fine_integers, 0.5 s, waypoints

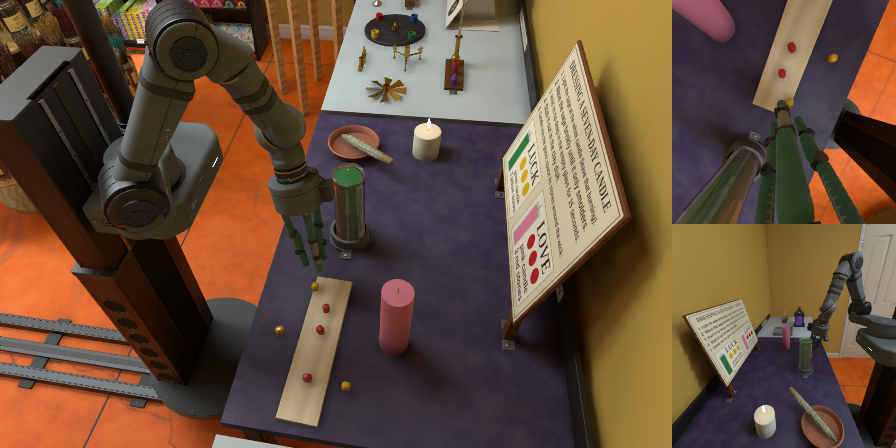R 422 -63 82, 20 -27 -94, -48 -86 14, 32. Base. Camera 615 -659 914, -15 64 -76, 98 18 -5
42172,-6348,8236,28158,-7005,3889,3167,0,0,0

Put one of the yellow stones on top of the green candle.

41430,-7520,5431,28101,-6539,3746,3170,19,-1,-3
